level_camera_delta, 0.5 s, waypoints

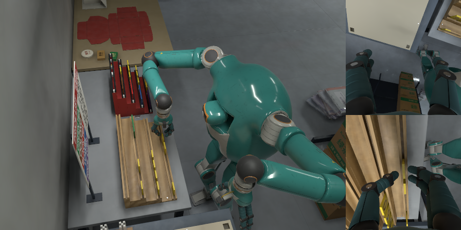R -5 1212 929, -1 100 2, 98 0 18, 19, tips 0 -19 146, 12 17 146, -12 18 147. L 229 928 419, 0 100 0, -43 0 91, 126, tips 0 75 145, 12 -74 147, -12 -74 147. Base. Camera 2083, 3 76 65, 100 -4 0

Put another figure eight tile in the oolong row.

R501506499500500500501t500500500i500501500m500500500 L500500500 B500500500
